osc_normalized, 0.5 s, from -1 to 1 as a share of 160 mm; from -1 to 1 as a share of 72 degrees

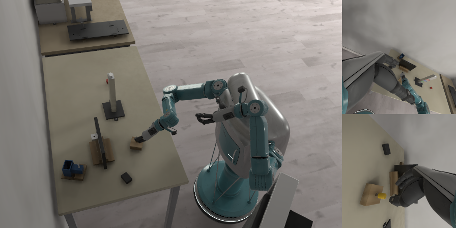R 589 -226 128, 25 -55 -79, 92 40 1, 38, tips 15 21 124, 21 74 126, 4 74 126. L 390 30 577, 9 -90 -43, -88 -28 38, 96, tips 15 12 123, 21 -106 124, 4 -106 125. Base. Camera 986 762 1596, -32 -56 -76, -91 41 9

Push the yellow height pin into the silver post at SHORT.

[0.074, -0.190, -0.364, -0.005, 0.008, -0.007, 0.40, 0.001, 0.034, -0.002, 0.000, -0.039, 0.001, 0.000, -0.039, 0.000, 0.000, 0.000, 0.000, 0.000, 0.000, 0.000, -1.00, 0.000, 0.000, 0.000, 0.000, 0.000, 0.000, 0.000, 0.000, 0.000, 0.000, 0.000, 0.000]
